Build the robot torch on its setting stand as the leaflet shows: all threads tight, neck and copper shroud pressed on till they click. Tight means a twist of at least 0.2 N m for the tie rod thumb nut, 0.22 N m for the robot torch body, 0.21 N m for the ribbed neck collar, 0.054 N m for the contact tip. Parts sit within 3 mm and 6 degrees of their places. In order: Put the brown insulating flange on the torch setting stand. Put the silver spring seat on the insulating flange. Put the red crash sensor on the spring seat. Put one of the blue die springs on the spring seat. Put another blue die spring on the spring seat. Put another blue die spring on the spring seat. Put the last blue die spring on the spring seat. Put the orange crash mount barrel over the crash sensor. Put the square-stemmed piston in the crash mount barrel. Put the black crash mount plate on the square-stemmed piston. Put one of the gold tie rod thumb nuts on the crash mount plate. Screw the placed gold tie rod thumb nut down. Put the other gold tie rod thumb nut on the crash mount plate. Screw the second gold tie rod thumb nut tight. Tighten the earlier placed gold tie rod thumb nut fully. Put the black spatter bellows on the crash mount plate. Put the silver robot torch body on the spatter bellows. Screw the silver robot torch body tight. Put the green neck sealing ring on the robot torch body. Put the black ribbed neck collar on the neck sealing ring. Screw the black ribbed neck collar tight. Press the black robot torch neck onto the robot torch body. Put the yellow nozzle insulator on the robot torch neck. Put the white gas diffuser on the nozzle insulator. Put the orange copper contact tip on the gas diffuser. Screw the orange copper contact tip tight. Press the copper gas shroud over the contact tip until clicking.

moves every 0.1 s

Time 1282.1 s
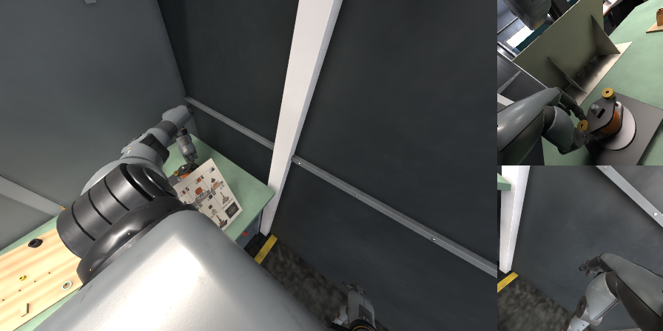C551 R577677244500600500564500577096t517487622i529606623m506607625r482607621e521602151 L427661383505600496449506586007t518470623i525438624m506455564r486457557e430584327 E540552

L501500500500514500500
L504500501500516499500t503468486i497529485
L505499501500516499500
L506499501500514500500
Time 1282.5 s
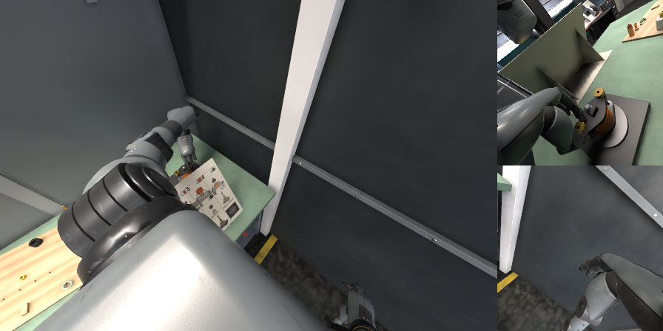C551 R577677244501600500564499577096t517487622i529606623m506607625r482607621e522602151 L427661382504600495468506595004t515469623i525441624m506455564r486457557e433584329 E540552

L507499501500511500500
L507499501500508499500
L507499501500505499500
hold
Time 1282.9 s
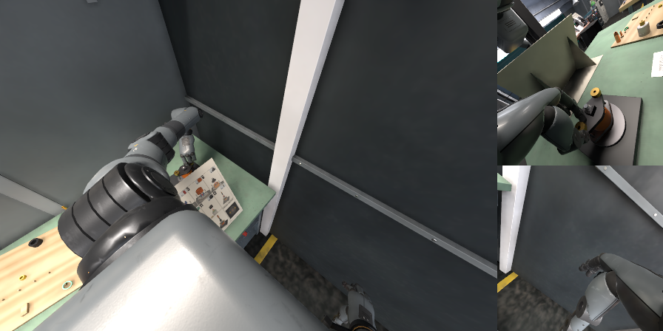C551 R577677244501600500564499577096t517487622i529606623m506607625r482607621e522603151 L427661382503600494479506598005t517469623i525441624m506455564r486457557e434584329 E540552

hold
L502499500500500500500 B500500500
hold
Lt504470487
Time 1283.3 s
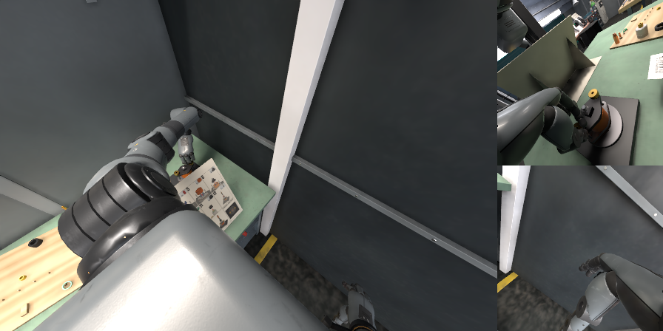C551 R577677243501600500564500577096t517487622i529606623m506607625r482607621e522602150 L425661382502600495479506598000t516465622i523455618m506455564r486457557e434584329 E540552

Lt505471487i499514492
Li499512493
Lt505471487i499513493
Lt504474490i499509495m500500501
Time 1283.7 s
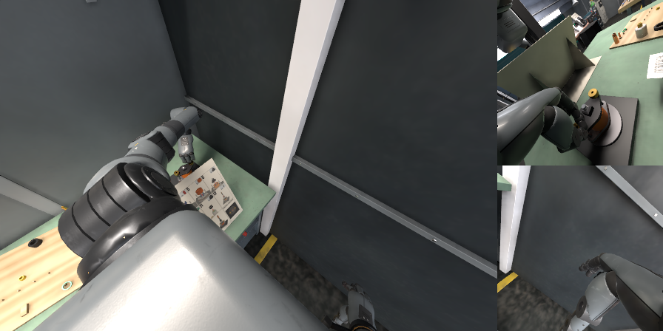C551 R577677243501600500564500577096t517487622i529606623m506607625r482607621e522602150 L425661383502600494479506598000t516464622i523457618m506455564r486457557e434584329 E540552

Lt502490497i500495502m500501505r500502504
Lt500509501i502477506m500502508r500501505
Lt499516502i502471507m500500506r500503507
Lt499517501i503467508m500500506r500501507
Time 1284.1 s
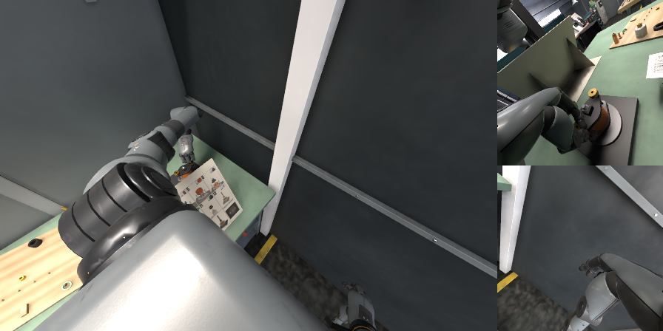C551 R577677243501600500564500577096t517487622i529606623m506607625r482607621e522602150 L425660383502600495479506598000t516470623i524455617m506457571r487459562e434584329 E540552

Lt500509501i503464509m500500504r500501505
Lt500502500i503462508m500500503
Lt501499500i504461506
Lt501498500i501491500
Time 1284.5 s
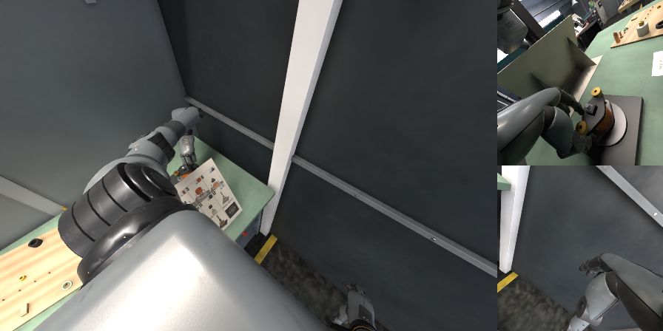C551 R577677244500600500564500577096t517487622i529606623m506607625r482607621e521603151 L427661383503600494480506598026t516479624i527416626m506456575r487460567e433584329 E540552

L498500500i499511500
Li498516500
hold
Lt500499500i499506499
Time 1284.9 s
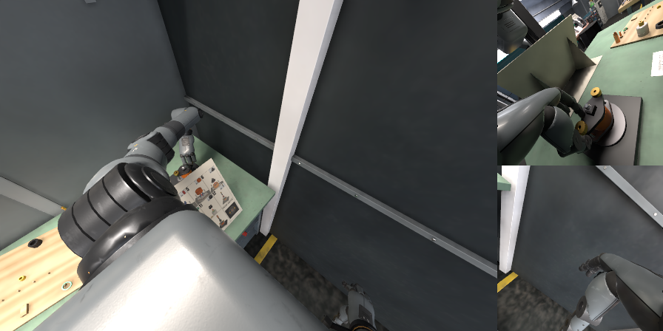C551 R577677244500600500564500577096t517487622i529606623m506607625r482607621e521602151 L427661382503600494480506598019t517478624i526428626m506456575r487460567e433584329 E540552

hold
hold
hold
L500500501
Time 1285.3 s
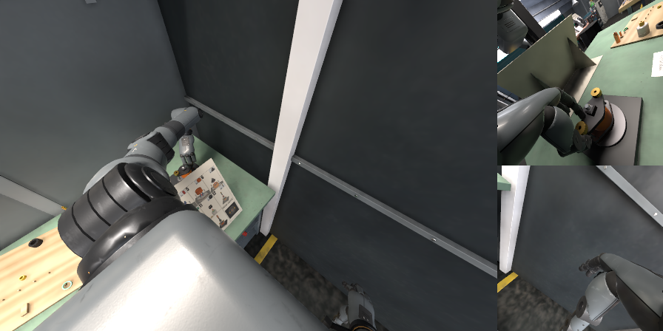C551 R577677244500600500564500577096t517487622i529606623m506607625r482607621e521602151 L426661382503600494480506598017t517477624i526431625m506456575r487460567e433584329 E540552

L501500500
hold
hold
hold
